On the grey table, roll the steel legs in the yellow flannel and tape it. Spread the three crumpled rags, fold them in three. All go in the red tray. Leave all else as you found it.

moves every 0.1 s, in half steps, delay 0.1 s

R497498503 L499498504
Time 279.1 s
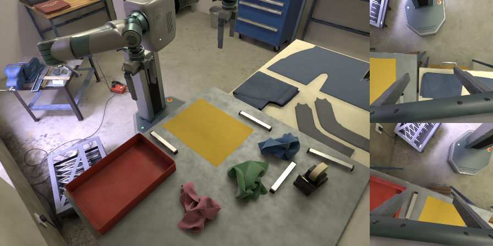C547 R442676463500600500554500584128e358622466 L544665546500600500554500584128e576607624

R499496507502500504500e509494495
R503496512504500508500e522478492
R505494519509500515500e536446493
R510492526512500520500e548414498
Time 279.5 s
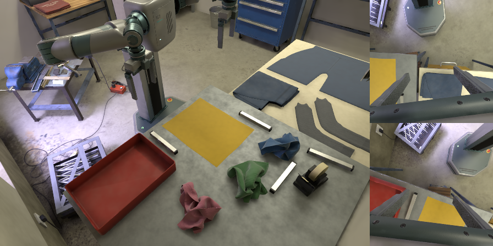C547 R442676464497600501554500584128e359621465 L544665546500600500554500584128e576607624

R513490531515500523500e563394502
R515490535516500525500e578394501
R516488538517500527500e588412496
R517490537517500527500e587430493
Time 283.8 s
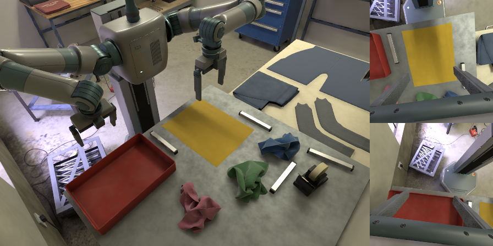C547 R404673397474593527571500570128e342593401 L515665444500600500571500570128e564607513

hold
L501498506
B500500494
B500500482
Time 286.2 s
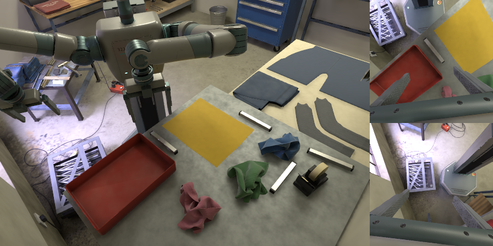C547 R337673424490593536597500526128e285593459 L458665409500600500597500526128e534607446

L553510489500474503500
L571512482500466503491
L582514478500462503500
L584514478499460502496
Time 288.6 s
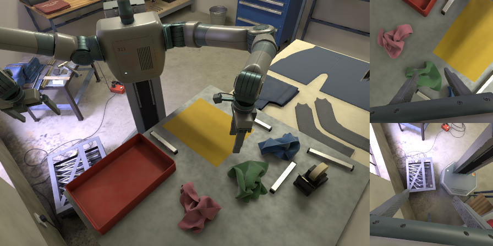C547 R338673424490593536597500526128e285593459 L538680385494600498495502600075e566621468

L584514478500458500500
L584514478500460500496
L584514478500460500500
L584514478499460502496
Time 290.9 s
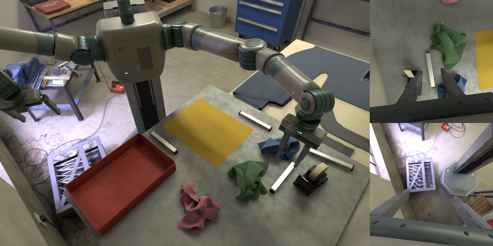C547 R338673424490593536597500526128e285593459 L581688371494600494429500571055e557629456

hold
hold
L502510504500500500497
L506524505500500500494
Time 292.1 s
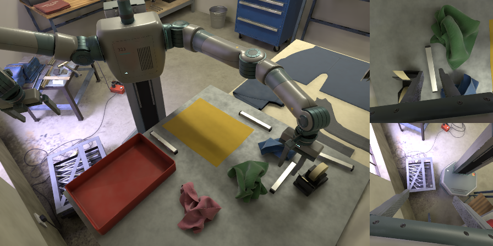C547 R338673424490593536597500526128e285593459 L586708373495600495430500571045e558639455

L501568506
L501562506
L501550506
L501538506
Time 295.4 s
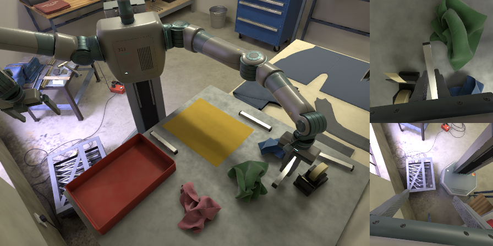C547 R338673424490593536597500526128e285593459 L586711373495600495430500571020e559641457

L473416517501504498500e512448514
L454436525503510500500
L436454536502518501500
L421468544500524503500
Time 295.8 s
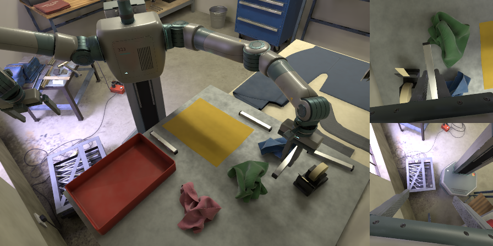C547 R338673424490593536597500526128e285593459 L582696376496600496432500573020e564631463

L414476546499526502500
L410480548499526502500
L407482546502526501500
L408486544502530501500
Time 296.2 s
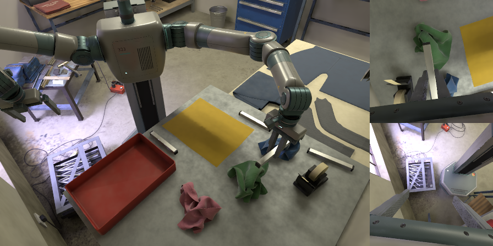C547 R338673424490593536597500526128e285593459 L570693382495600496442501581020e570628471

L408490541502534501500
L412496540500538503500
L412500540500540503500
L415504539502540501500e502496504
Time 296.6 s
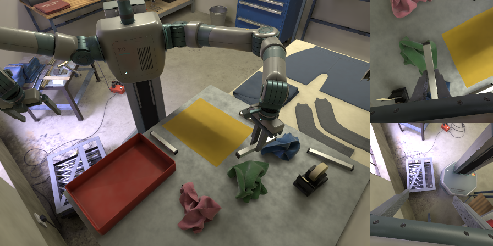C547 R338673424490593536597500526128e285593459 L555691389495600497458500591020e573627476

L415504539502540501500
L414504536502540501500
L414504536502540501500
L414504536500540500500
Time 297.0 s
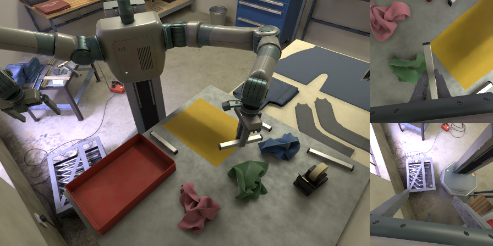C547 R338673424490593536597500526128e285593459 L540692396494600499480500598020e574627477

L415502539499540502500
L415502539499540502500
L415502539500540503500
L416502538502540501500
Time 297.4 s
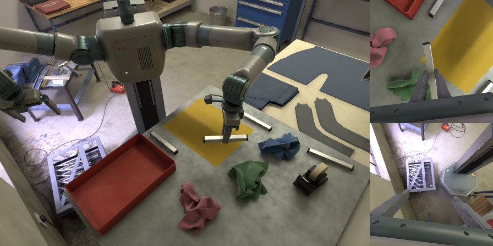C547 R338673424490593536597500526128e285593459 L526693402494600500503500600020e573627476

L416504538502540501500e482494475
L416504538500540500500
L416502538500540500500
L416502538500540500500
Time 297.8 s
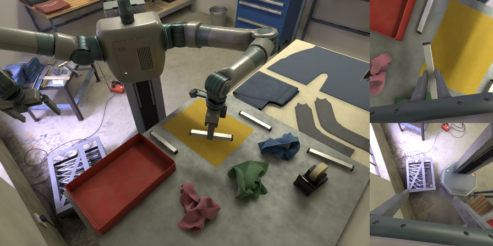C547 R338673424490593536597500526128e285593459 L512694408494600502526500597020e571626472

L416502538502540501500
L416504538502538501500
L416504538502538501500
L416504538500540500500
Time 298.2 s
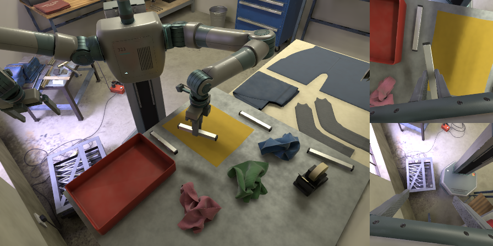C547 R338673424490593536597500526128e285593459 L498695414495600503547500588020e566626467

L417506539500540500500e464496458
L419512540499534502500e461498459
L422522543500526503500
L427534546
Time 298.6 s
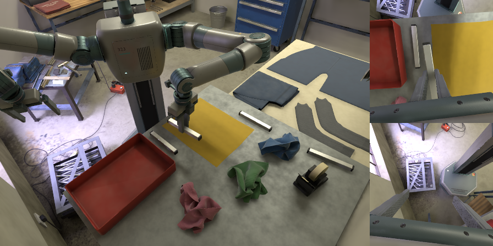C547 R338673424490593536597500526128e285593459 L484696420496600504566500575020e560625460

L430544549
L437546547500502500500
L443544542
L455534533
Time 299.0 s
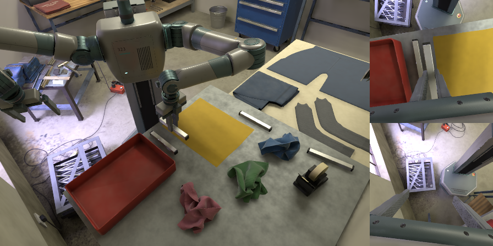C547 R338673424490593536597500526128e285593459 L471704428496600505571500571020e553629452

L469524526
L482512516
hold
hold
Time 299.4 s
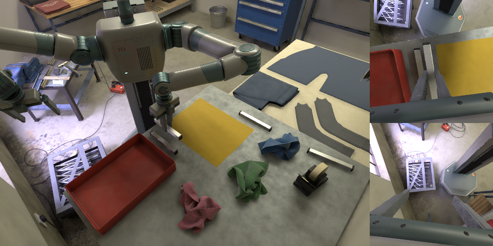C547 R338673424490593536597500526128e285593459 L466708432496600505571500571020e550631450

hold
hold
L500498503
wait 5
L503506500
L504516498
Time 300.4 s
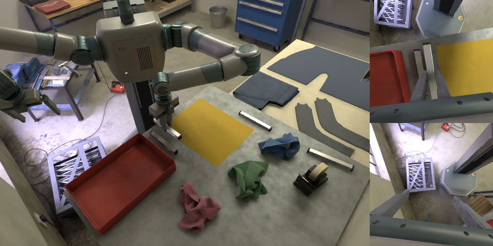C547 R338673424490593536597500526128e285593459 L465708432495600505571500571020e550631450

L505530497
L507540495e500524497
L507546495e500526497
L505548494
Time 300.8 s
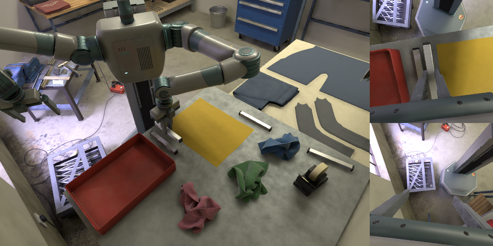C547 R338673424490593536597500526128e285593459 L466714431496600505571500571020e550634450

L503546497
L503540497
L503532500
L502524501
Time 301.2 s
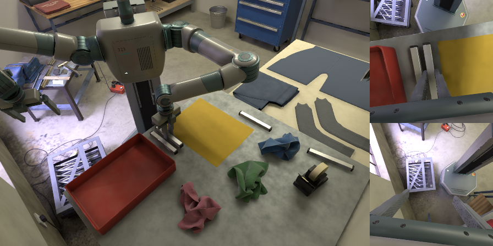C547 R338673424490593536597500526128e285593459 L466721430496600505571500571020e550639449

hold
hold
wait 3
L503500500
hold
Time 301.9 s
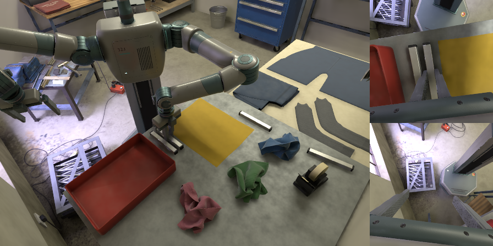C547 R338673424490593536597500526128e285593459 L466724430495600505571500571020e550641449

hold
hold
L504500501500500500510
L503500503500500500507
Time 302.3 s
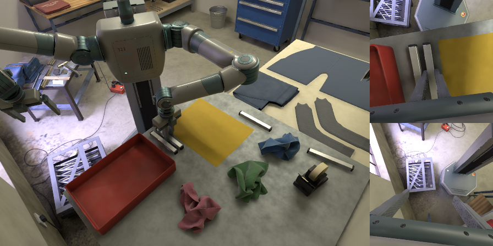C547 R338673424490593536597500526128e285593459 L467724430495600505571500571020e550641449

hold
L500498503
hold
hold
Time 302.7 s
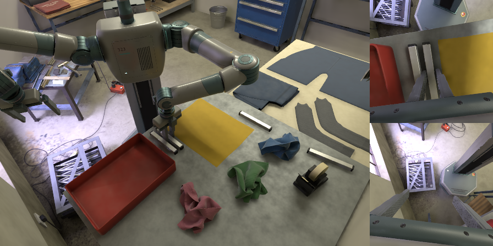C547 R338673424490593536597500526128e285593459 L467724430495600505571500571027e551641449

L502492501
L500482503
L500470503
L499462504500500500507
L496460502498500499500
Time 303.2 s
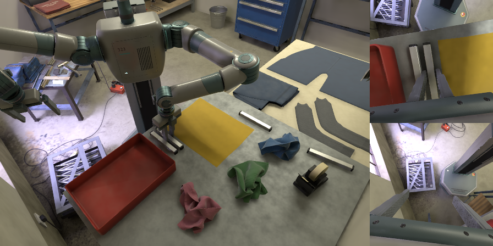C547 R338673424490593536597500526128e285593459 L467722430495600505571500571027e550640449

L494462498497500497533
L488470493495500496500
L483480486492500494513
L483490486492500494500
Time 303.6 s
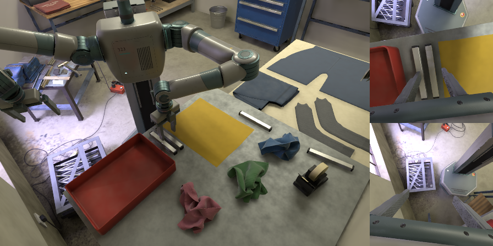C547 R338673424490593536597500526128e285593459 L466716429496600504571500571061e549636449

L486496489494500495500
L492498494495500496500
hold
hold
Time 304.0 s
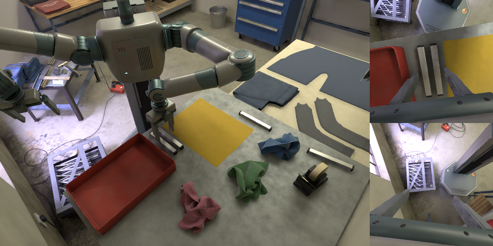C547 R338673424490593536597500526128e285593459 L463715427499600500571500571074e545634446

hold
L503504503
L502512504
L502524504e495514496
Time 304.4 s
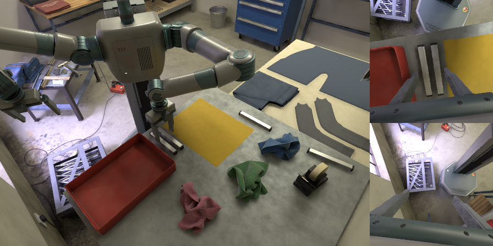C547 R338673424490593536597500526128e285593459 L463715427500600499571500571074e545634445

L500534503e494518495
L500536503
L500534503502500501500
L502524504
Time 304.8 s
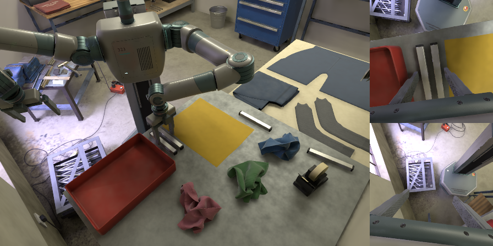C547 R338673424490593536597500526128e285593459 L463721427500600500571500571074e544637445

L503518503
hold
hold
hold
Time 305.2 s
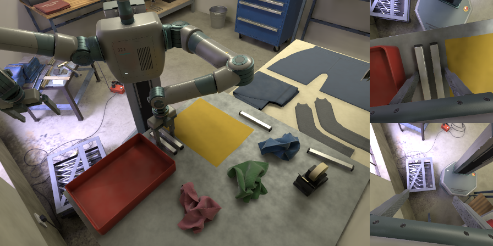C547 R338673424490593536597500526128e285593459 L463724427500600500571500571074e545639445

hold
L500500503498500499487
hold
hold
hold
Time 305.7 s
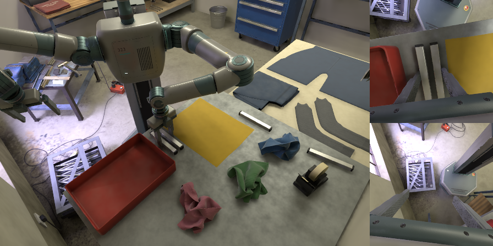C547 R338673424490593536597500526128e285593459 L463724427500600500571500571061e544639445

hold
L502498501500500500487
hold
hold
hold
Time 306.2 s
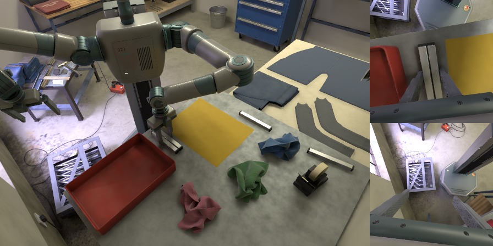C547 R338673424490593536597500526128e285593459 L463724427500600500571500571048e544639445

L500498503500500500488
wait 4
L500498503500500500505
hold
hold
hold
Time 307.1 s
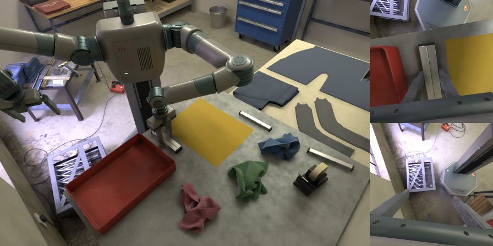C547 R338673424490593536597500526128e285593459 L463724427500600500571500571041e544639445

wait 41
L503498503500502500490
hold
hold
hold
hold
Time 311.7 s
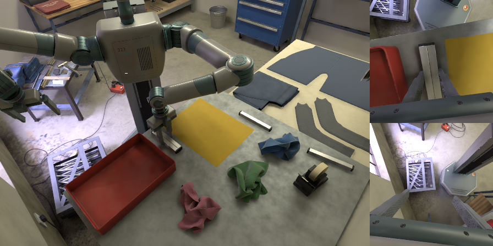C547 R338673424490593536597500526128e285593459 L463724427500600500571500570041e544639445

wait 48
L500484503
L502468504500498500500
L506446505
L514432508499496502500
L527432514499490502500
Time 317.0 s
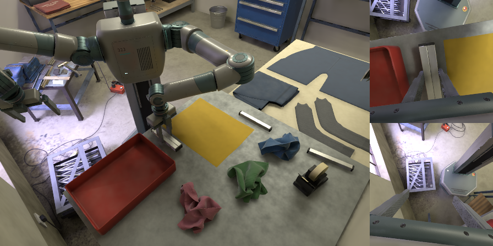C547 R338673424490593536597500526128e285593459 L463719427500600500571500571041e544637445

L541440520499480502500
L557452522500472500500
L567464525502466501500e556474552
L570472525500462500500
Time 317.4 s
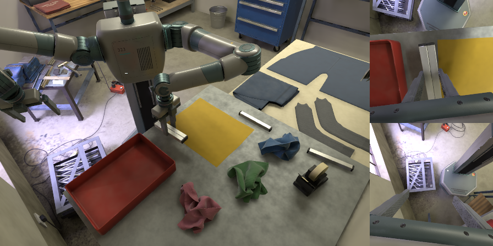C547 R338673424490593536597500526128e285593459 L470709430500600500562500578041e551631450

L565480524500462500500
L559488522500460500500
L552494519501460498500
L547498515500458500500
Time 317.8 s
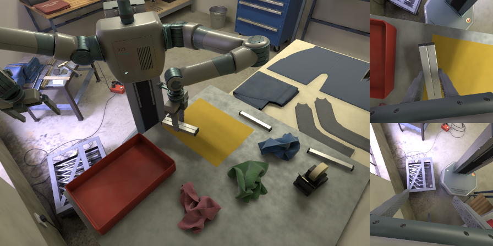C547 R338673424490593536597500526128e285593459 L482707434499600500540500591041e562628461

L544500512500458500500
L542500511500458500500
L541502513500460500500
L541502513500460500500
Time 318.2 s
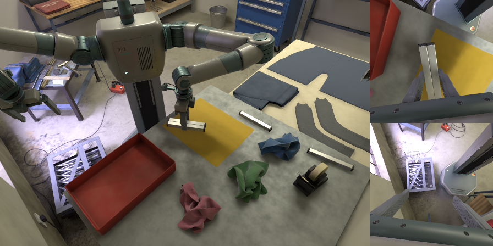C547 R338673424490593536597500526128e285593459 L488707435499600500520500598041e566629466

L543502514500460500500e528500538
L543500514500458500500e524496537
L542500511500458500500
L541502513500458500500
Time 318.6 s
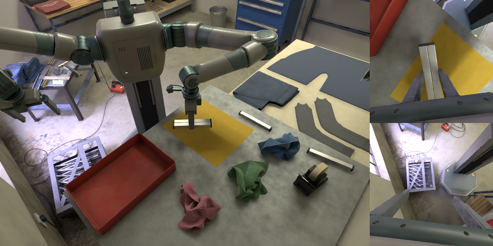C547 R338673424490593536597500526128e285593458 L495708437499600500496500600041e571629472

L542502511500458500500
L542502511500460500500
L541502513500460500500
L541500513501460498500
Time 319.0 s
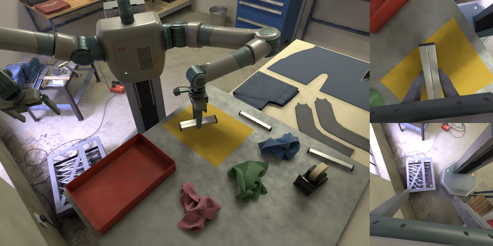C547 R338673424490593536597500526128e285593459 L502708438499600500473500596041e576630479

L541500513501458498500
L542500511498458499500
L541502513498458499500
L541506513498458499500e517502537
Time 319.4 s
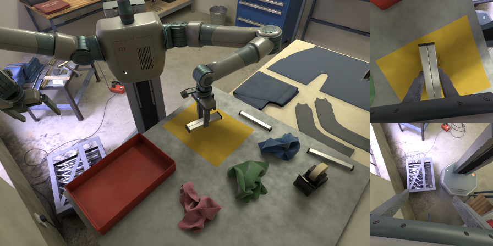C547 R338673424490593536597500526128e285593459 L510709440500600500448500585041e580632487

L538510513500460500500
L531520509500466500500
L525532507500474500500
L516546505
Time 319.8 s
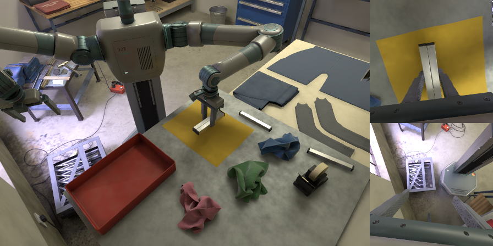C547 R338673424490593536597500526128e285593458 L516712441500600500431500573041e583633492

L510552503
L505546504
L500536503
L500520503
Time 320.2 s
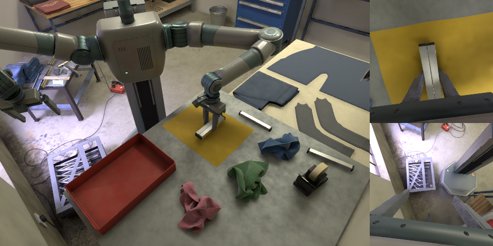C547 R338673424490593536597500526128e285593458 L517720441500600500429500571041e583637493

hold
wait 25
L499498502
L499500502
L499502502
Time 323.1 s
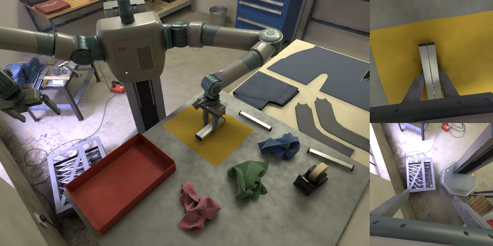C547 R338673424490593536597500526128e285593458 L517722442500600500429500571041e583639492

L499504502
hold
L500502503
L500502503
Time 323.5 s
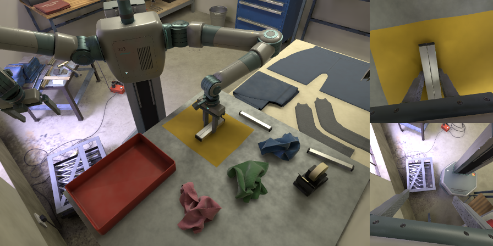C547 R338673424490593536597500526128e285593458 L517723441500600500429500571041e583639492

hold
hold
hold
hold
L500498503500500500511
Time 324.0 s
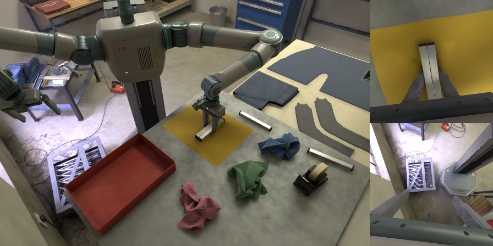C547 R338673424490593536597500526128e285593458 L517724442500600500429500571041e583639492

hold
hold
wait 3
L499482502
L502464501
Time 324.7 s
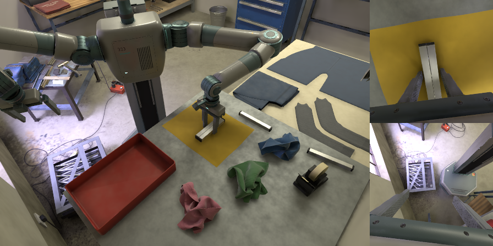C547 R338673424490593536597500526128e285593458 L517724442500600500429500571052e583639492

L503438500e497464503
L510420498500502500500
L522416495501508498500
L539420490500518497500
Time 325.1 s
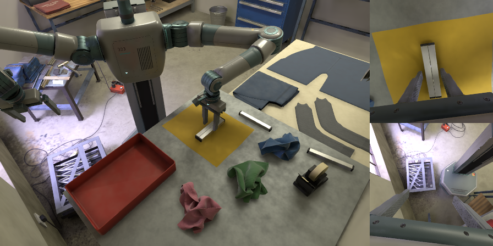C547 R338673424490593536597500526128e285593458 L517716441500600500430500571052e583635493

L557432484498528496500
L570438479497534495500
L579444479497538495500
L581446475498538493500
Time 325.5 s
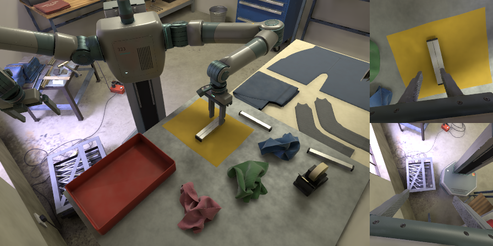C547 R338673424490593536597500526128e285593458 L525703439502600499440502580052e585630499

L583448474498538493500
L583448474498538493500e506484528
L584452475497538495500
L585460474496538492500
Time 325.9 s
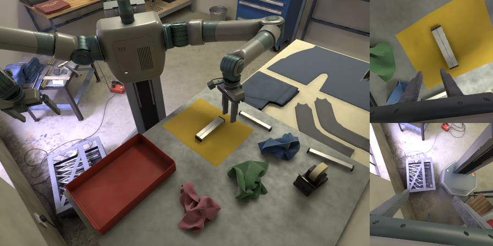C547 R338673424490593536597500526128e285593458 L539695434504600497459505591052e587628504

L589472472498536490500
L592484469498532486500
L596494467498530486500
L596502464500528484500
